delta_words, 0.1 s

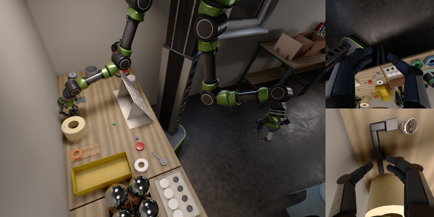R -533 985 771, 0 100 0, 92 0 39, 29, tips 0 -24 145, 12 23 146, -12 23 147. L 564 687 483, 0 100 0, -3 0 -100, 32, tips 0 25 145, 12 -24 146, -12 -24 146. Base. Camera 1041, 8 74 67, 99 -11 0

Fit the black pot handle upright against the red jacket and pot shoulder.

R down 1 near 2 ccw 3t500500500i500501500m500500500 L right 0t500500500i500500500m500501500 B500500500
